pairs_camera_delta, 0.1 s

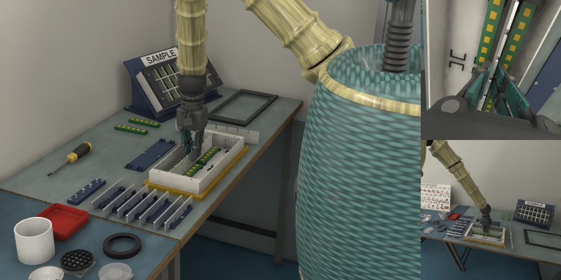R -55 38 1695, -2 91 42, -91 -18 37, 13. Base. Camera 790, 2 -91 -42

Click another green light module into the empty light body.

position x=+0 y=-4 z=-3 rotation rx=+0.1 ry=+0.0 rz=+0.0 grip=+5 | base forward=+0 left=+0 turn_left=+0.0
